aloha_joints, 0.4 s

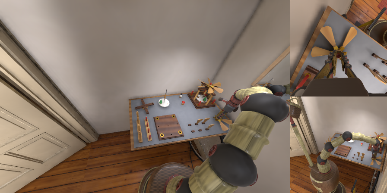R joints 43 33 22 70 0 55 92, 545 -475 69, 1 -1 -100, -71 70 -1, 13. Torso joints 173. Base. Camera 58 187 826, 69 2 -72, 2 -100 0
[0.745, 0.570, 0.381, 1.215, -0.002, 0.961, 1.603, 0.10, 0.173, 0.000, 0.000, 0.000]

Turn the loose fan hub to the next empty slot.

[0.749, 0.539, 0.408, 1.261, 0.001, 0.920, 1.206, 0.00, 0.173, 0.000, 0.000, 0.000]
